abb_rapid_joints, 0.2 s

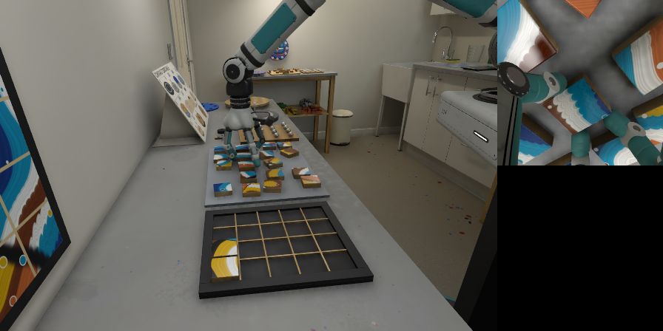R joints 9 51 81 0 48 -26, 681 -94 25, 0 0 -100, 95 30 0, 47, tips 0 -32 147, 112 -36 130, 18 25 147, -18 26 146, -111 -36 130. Torso joints 710. Camera 451 714 364, 23 -88 -41, -97 -24 -4
MoveAbsJ [8.7,51.0,80.9,0.1,48.0,-26.1], vmax, fine, tool0;
g_MoveTo 46.9;
Set_thumb [0.0,-32.5,146.6];
Set_index [111.6,-36.3,130.3];
Set_middle [17.8,24.9,146.6];
Set_ring [-18.2,25.5,146.1];
Set_little [-111.5,-36.0,130.3];
Set_torso [710.0];

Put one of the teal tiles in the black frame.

MoveAbsJ [8.3,49.1,81.6,0.4,49.2,-27.2], vmax, fine, tool0;
g_MoveTo 31.8;
Set_thumb [0.0,-28.8,145.7];
Set_index [107.9,-34.7,132.9];
Set_middle [17.1,23.2,145.9];
Set_ring [-17.8,24.4,146.3];
Set_little [-107.8,-35.3,133.5];
